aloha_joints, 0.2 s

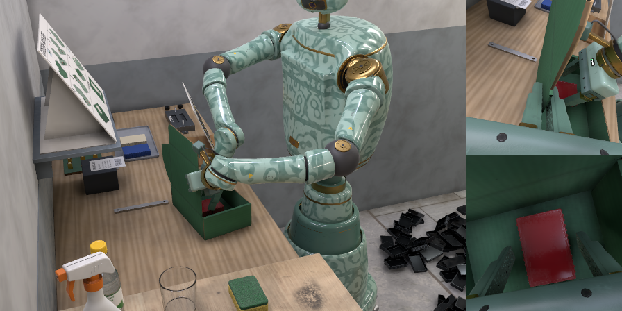R joints 91 -10 -118 72 85 -71 111, 509 94 48, 41 3 -91, 8 -100 0, 82. L joints 67 46 -62 70 148 -82 -54, 567 199 180, 6 -84 -54, -100 -7 -1, 8. Torso joints 351. Base. Camera 964 1419 917, -34 -82 -46, -92 39 -2
[1.177, 0.795, -1.084, 1.229, 2.577, -1.431, -0.939, 0.07, 1.587, -0.170, -2.057, 1.260, 1.486, -1.244, 1.940, 0.75, 0.351, 0.000, 0.000, 0.000]

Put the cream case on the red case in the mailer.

[1.177, 0.795, -1.084, 1.229, 2.577, -1.431, -0.940, 0.07, 1.684, -0.134, -2.008, 1.370, 1.567, -1.320, 1.979, 0.75, 0.351, 0.000, 0.000, 0.000]
